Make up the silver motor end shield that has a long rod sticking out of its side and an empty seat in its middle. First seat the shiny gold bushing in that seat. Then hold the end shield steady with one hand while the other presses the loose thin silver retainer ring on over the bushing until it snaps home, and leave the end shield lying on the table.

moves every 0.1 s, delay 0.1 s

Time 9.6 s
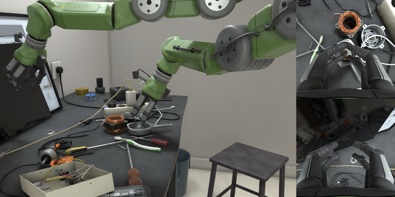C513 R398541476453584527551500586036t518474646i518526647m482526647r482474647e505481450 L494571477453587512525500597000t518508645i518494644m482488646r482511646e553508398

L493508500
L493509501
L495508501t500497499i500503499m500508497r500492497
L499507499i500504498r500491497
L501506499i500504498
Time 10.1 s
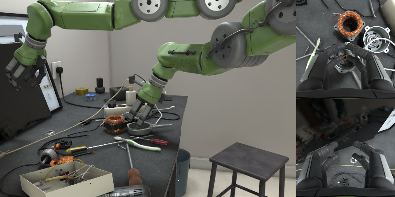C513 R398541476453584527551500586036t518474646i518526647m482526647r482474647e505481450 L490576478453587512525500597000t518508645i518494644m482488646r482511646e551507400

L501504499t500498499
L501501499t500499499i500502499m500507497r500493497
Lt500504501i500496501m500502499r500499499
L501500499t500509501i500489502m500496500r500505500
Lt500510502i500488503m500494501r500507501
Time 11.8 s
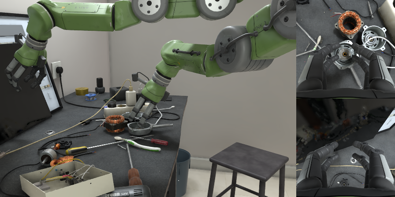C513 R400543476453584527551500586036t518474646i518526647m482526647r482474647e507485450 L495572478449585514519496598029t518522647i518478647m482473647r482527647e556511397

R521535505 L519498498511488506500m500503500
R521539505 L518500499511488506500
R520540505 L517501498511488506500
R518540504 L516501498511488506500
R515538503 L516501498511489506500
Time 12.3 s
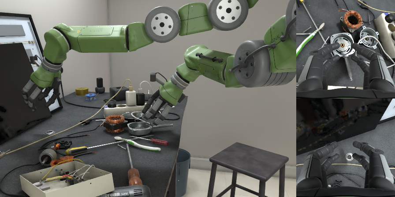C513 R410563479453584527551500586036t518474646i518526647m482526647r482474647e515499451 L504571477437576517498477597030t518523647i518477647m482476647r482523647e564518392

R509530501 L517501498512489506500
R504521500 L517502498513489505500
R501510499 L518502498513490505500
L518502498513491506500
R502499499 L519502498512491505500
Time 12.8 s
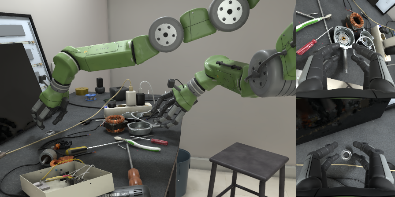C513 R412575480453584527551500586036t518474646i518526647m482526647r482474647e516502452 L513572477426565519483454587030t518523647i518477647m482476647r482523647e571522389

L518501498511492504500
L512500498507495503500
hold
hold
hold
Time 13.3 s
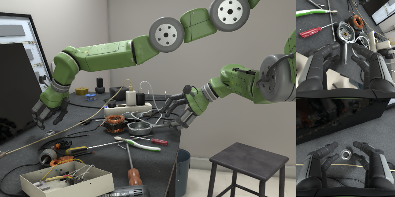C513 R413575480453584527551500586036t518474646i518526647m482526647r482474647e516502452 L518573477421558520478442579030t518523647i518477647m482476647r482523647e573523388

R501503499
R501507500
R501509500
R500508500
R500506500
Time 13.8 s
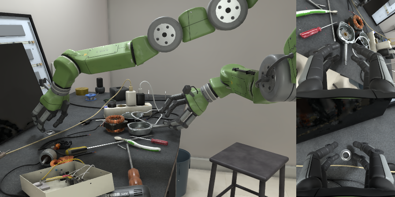C513 R412579480453584527550500586036t518474646i518526647m482526647r482474647e514502452 L518573477421558520478443579030t518523647i518477647m482476647r482523647e573523388

R501504500t500502500i500497500m500497500r500503500
R502502499t500508500i500492500m500492500r500508500
R502502499t500504500i500497500m500497500r500503500
Rt500504499i500493498m500493498r500507498
Rt500508497i500488496m500487496r500513496
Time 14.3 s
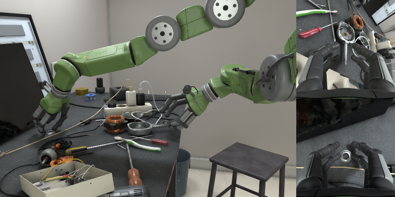C513 R412580481453584528550500586026t518480646i518521647m482522647r482478646e513501452 L518572476421558520478443579030t518523647i518477647m482476647r482523647e573523388

Rt500510497i500485495m500483495r500516495
Rm500486496
hold
Ri500498500
hold
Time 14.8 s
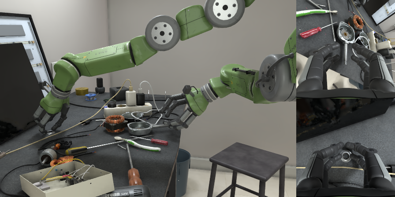C513 R412580481453584527550500586001t518489643i518506642m482519646r482482646e513501452 L518573477421558520478443579030t518523647i518477647m482476647r482523647e573523388

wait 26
R502495499 L502504504500499500500t500494500i500506500m500506500r500494500
R502488499500501500500 L502509508500498500500
R504475499498505500500 L502510509m500506500r500494500
R509468499496509499500 L502509507t500496499i500506498m500506498r500494498
R519470499494513498500 L501507504t500499500i500501500m500502500r500498500
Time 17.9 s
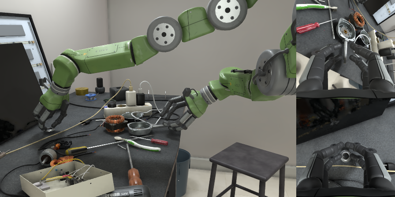C513 R413574481455585528555502584001t518489643i518506642m482519646r482481646e517502452 L518576480420558518477443579019t518517647i518483647m482482647r482517647e573520394

R528478499493516498500 L501504502
R532488500493517497500 L500503501
R531494500494518497500 Li500499500r500501500
R530497500494518497500
R530499500494518497500
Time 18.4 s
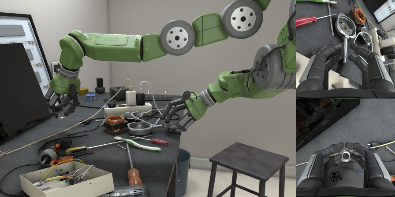C513 R428566481466590529577508564001t518489643i518506642m482519646r482481646e526505451 L518578481421558519477443579017t518516647i518484647m482484647r482516647e573519396

R529499500495518497500 L501500499500499500500m500499500
R528499500496518497500
R528500500496518497500
R527500501496518497500 Lm500498500
R527500501497519496500
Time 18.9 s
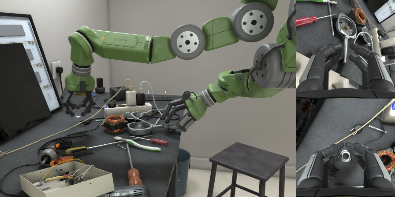C513 R443566481480593529593509536001t518489643i518506642m482519646r482481646e532508450 L518578481421558518476443579018t518516647i518483647m482485646r482517647e573518397

R526499500497519497500 Lm500497500
R526499500498518497500e507498500
R526500500498518497500e506497500 Le500497502
R526500500499518497500 Lm500496501
R526500500499518497500
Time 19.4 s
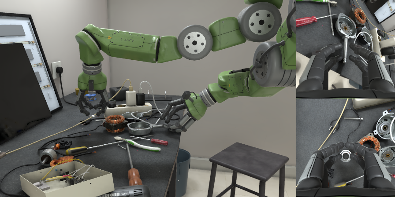C513 R457566482494595529600505502001t518489643i518506642m482519646r482481646e537508450 L518578481421558518476443579018t518516647i518483647m482484646r482517647e573517397

R525499500500518497500
R526499500500519497500
R526499500501519497500
R526499500501518496500
R527500500501518496500 Lm500496502
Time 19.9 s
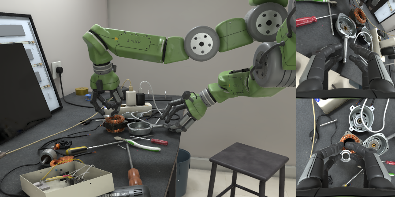C513 R471566483509595529595501469001t518489643i518506642m482519646r482481646e541508450 L518578481421558518476443579018t518516647i518483647m482484646r482517647e573517397

R527500500502518497500
R528500500503518497500
R529500500503518497500
R530500500503517496500
R532500500504517496500
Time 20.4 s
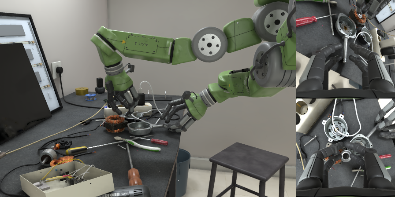C513 R486567483523593527579498439001t518489643i518506642m482519646r482481646e548509450 L519578481421558518476443579018t518516647i518483647m482484647r482517647e573517397

R534500500505518496500
R534500500505517497500 Lm500496501
R531500500504514497500
R526500500503511497500
R515499500502506498500
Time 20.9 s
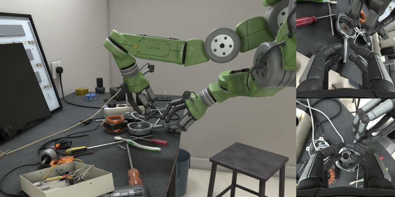C513 R503567484535590526559500419001t518489643i518506642m482519646r482481646e556509449 L519578481421558518476443579018t518516647i518483647m482484647r482517647e573517397

hold
hold
hold
R501500499
Lm500496500
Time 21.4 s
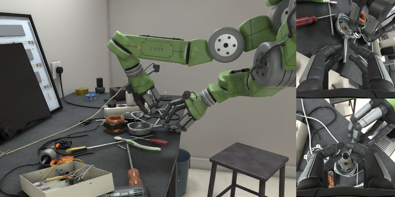C513 R505567484537589526556501417001t518489643i518506642m482519646r482481646e557509449 L519578481421558518476443579018t518516647i518483647m482484647r482517647e573517397

hold
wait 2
R493504494
R485509490 Lm500496501
R482513488
R483515489
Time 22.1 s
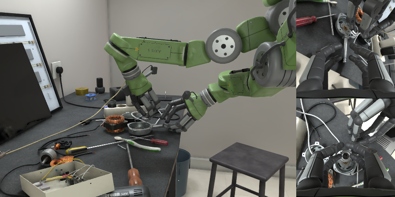C513 R501570482538589526556500417001t518489643i518506642m482519646r482481646e552511448 L519578481421558518476443579018t518516647i518483647m482483646r482517647e573517397

R489514493 Lm500496502
R496511496
R500508498
R501504499
R500501499t500497501i500504501m500491497r500509497
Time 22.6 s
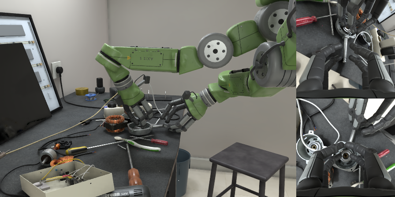C513 R497576479538589526556500417001t518489643i518506642m482519646r482481646e549514448 L519578481421558518476443579018t518516647i518483647m482483647r482517647e573517397

Rt500491502i500512503m500499499r500501499
Rt500488503i500516504m500505500r500495500 Lm500496501
Rt500490503i500514504m500506501r500494501
Rt500494501
Ri500504501
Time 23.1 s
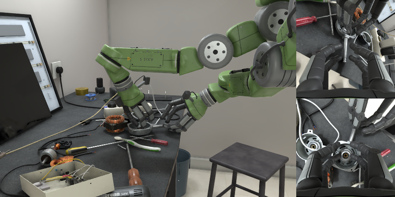C513 R497576479537589526556501417028t518477647i518522646m482522646r482478646e549514448 L519578481421558518476443579018t518516647i518483647m482483647r482517647e573517397

R501499500500501500500
R501497500m500503501
R501496499500500500500
R501496499m500501500
hold
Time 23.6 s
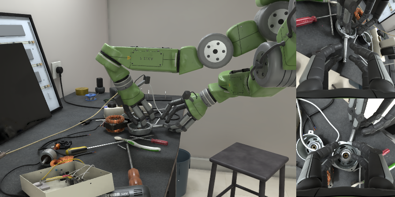C513 R497575479538589525555500417032t518476646i518524647m482524647r482476647e549513448 L519578481421558518476443579018t518516647i518483647m482483647r482517647e573517397

Rm500499500r500501500
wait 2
Rt500504501i500494500m500494500r500505500 Lt500494500i500505500m500504500r500495500
Rr500505500 Lm500505500
Rt500505500i500494500m500494500r500505500 Lt500494500i500505500m500505500r500495500
Ri500498500m500498500r500502500 Lt500498499i500502499m500502499r500498499
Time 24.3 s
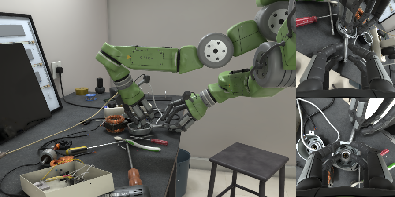C513 R497575479538589525555500417023t518480647i518519647m482519647r482481647e549513448 L519579481421558518476443579008t518511647i518488647m482487647r482513647e573518397

Rt500505498i500493498m500493498r500507498 Lt500495498i500506497m500507497r500493497
Rt500502500i500498500m500498500r500502500 Lt500493496i500511495m500512495r500488495
Rt500502500i500495499m500495499r500504499 Lt500491496i500513495m500515494r500485494
Rt500506498i500491497m500491497r500509497 Lt500493497i500511496m500515494r500485494
Rt500501500i500501500m500501500r500499500 Lt500500501i500501500m500505498r500495498
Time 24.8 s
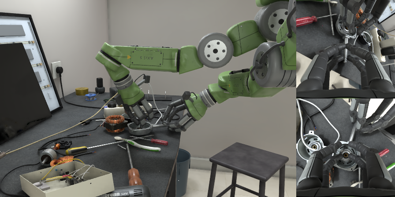C513 R497575479538589525555500417012t518485646i518512646m482512646r482487645e549513448 L518579481421558518476443579000t518506645i518494644m482489646r482510646e573517397

Rr500497501 Lt500501501i500498501m500503499r500497499
Lt500501500
R500499500i500503501
R500500500 Lt500497498i500505498m500509497r500492497
R501502500 Lt500495497i500508496m500512495r500489495
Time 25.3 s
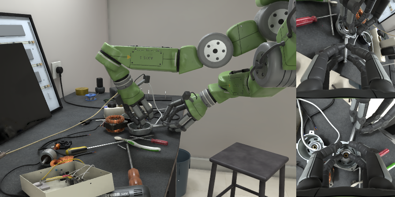C513 R497575479538589525555500417015t518485646i518516646m482515646r482484646e549513448 L518579481421558518476443579000t518507645i518493645m482488646r482511646e573517397

R501504500 Lt500494497i500508496m500513494r500487494
R500505499 L500500499t500497499i500503498m500508496r500491496
R501507499 L499500500t500501501i500498501m500503499r500497499
R501509499 L499500501
R501511499m500501501 L499500501m500504499
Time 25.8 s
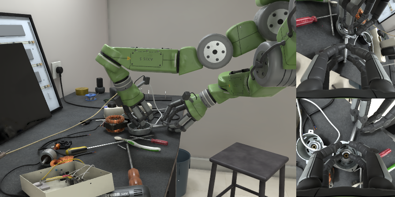C513 R497577479537589525555501417015t518485646i518516646m482516645r482484646e548514449 L518579481420558518476443579000t518507645i518492645m482488646r482511646e573517398

R501513499m500501502 L499501501t500496499i500505498m500510496r500491497
R501515499m500501503 Lt500493497i500511495m500515493r500486494
R502516499m500501504r500501501 L498501501i500510496m500514494
R502517499r500502501 L498501502t500501500i500499500m500505498r500497499
Rm500502505 Lm500504498
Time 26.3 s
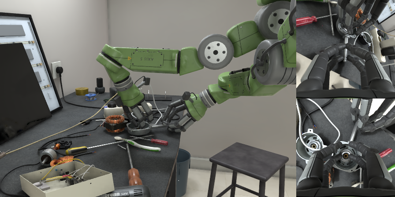C513 R496577479536590525556501417015t518484646i518516646m482515644r482483646e548514449 L518579481420558518476443579000t518506645i518494644m482488646r482510646e572516399

hold
Rm500502506 Lt500499499i500502499m500507497r500495497
Rr500503500 Lt500495498i500507497m500512495r500490495
R503514499m500503506 L499501501t500495498i500508497m500513495r500489495
R503508499 L500500500t500494498i500508497m500514494r500488495
R503502500m500505506r500504499 L500499500t500501500i500499500m500504498r500497499
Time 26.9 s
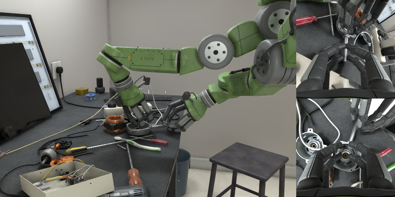C513 R496576479536590524556500417015t518484646i518516646m482513646r482482648e548514449 L518579481420558518476443579000t518506645i518494644m482489646r482510646e572517398

R503496500m500506505r500505499 L501498499i500499500
R504488500m500507504r500502499 L502498498t500501500
R504478499m500506502r500499500 Lt500499500i500502500m500507498r500495499
R502470501t500495500i500504500m500504497r500494500 Lt500499500i500501500m500505498r500496499
R502469504t500490500i500510500m500507496r500488500 Lt500504500i500496501m500501499r500501499
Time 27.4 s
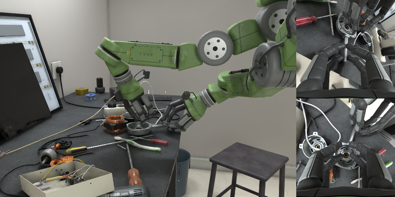C513 R497568480537589525555500417017t518483646i518516646m482520650r482484647e549510449 L518578481421558518476443579000t518507645i518493645m482488646r482510646e573518397

R501470509t500489500i500511500m500508496r500488500 Lt500509501i500490502m500495500r500506500
R501473514 Lt500511502i500489502m500494501r500508501
R501475517 L501494496501500502500t500507501m500494500r500507501
R502477518i500502500 L503485489501500504500m500496500
R502482514 L504475481501500508500t500504500i500495500m500495500r500505500
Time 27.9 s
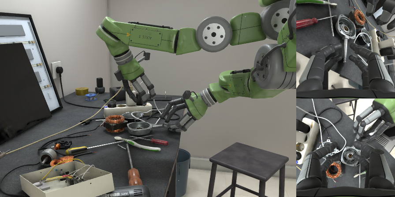C513 R497554488537589525555500417038t518473646i518527647m482527646r482473647e548501451 L519576480419556518478442578020t518518647i518482647m482482646r482518647e574520393

L504467475501500512500t500509500i500491500m500491500r500509500
R501497500 L503467475500500512500t500509500i500491500m500491500
L501471478500500510500r500506500
L499479485500499508500
L500490492
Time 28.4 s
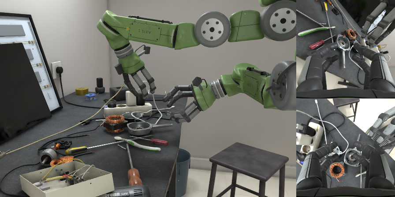C513 R497552489538589525555500417039t518473646i518528647m482528646r482473647e548499452 L520560468411541519488438578039t518527647i518473647m482472646r482527647e576526380

hold
hold
hold
hold
hold
R500500498
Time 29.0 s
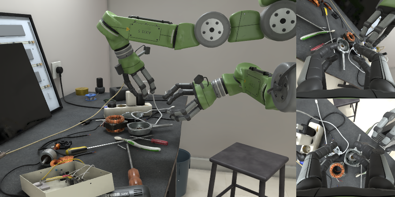C513 R497552489538589525555500417039t518473646i518528647m482528646r482473647e548499452 L520560468410540518489438578040t518528647i518472647m482472646r482528647e576526380

hold
hold
hold
hold
hold
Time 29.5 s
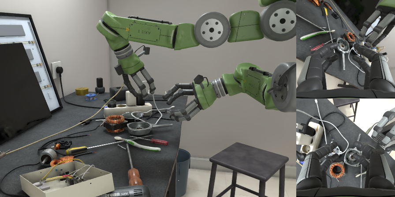C513 R497552489538589525555500417039t518473646i518528647m482528646r482473647e548499452 L520560468410540518489438578040t518528647i518472647m482472646r482528647e576526380

hold
hold
hold
hold
hold
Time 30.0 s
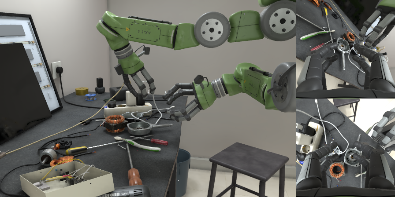C513 R497552489538589525555500417039t518473646i518528647m482528646r482473647e548499452 L520560468410540518489438578040t518528647i518472647m482472646r482528647e576526380

done
